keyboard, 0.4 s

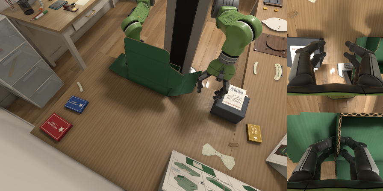R -83 646 582, -3 100 -5, 88 0 -47, 0, tips 18 -2 144, 18 13 145, -18 7 144, -18 -7 144. L 245 549 348, -18 96 -23, -87 -4 50, 51, tips 18 33 147, 18 -33 147, -18 -33 146, -18 33 147. Base. Camera 1463, -5 85 52, 100 6 0

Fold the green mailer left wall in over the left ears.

R> thumb 0 1 0 L> d1 f5 w1
